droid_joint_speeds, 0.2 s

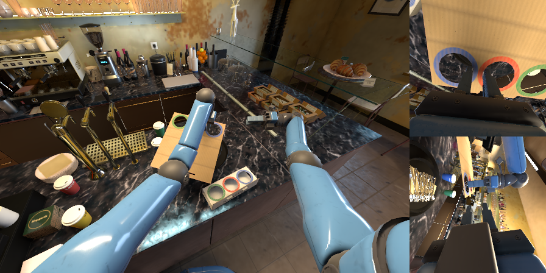R joints 26 61 30 87 -109 155, 693 -281 1256, 12 99 -6, -40 10 91, 23. L joints -25 60 60 -7 -101 3, 720 -59 1211, 33 -2 -94, 33 94 9, 27. Torso joints 785. Base. Head -5 43. Camera 113 -6 1716, 72 -6 -69, -8 -100 0

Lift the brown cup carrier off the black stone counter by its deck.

[-0.01, -0.01, 0.03, 0.00, 0.01, 0.02, 0.76, -0.20, 0.17, 0.00, 0.01, 0.08, -0.02, 0.76, 0.000, 0.000, 0.000, 0.00, 0.00, 0.00]
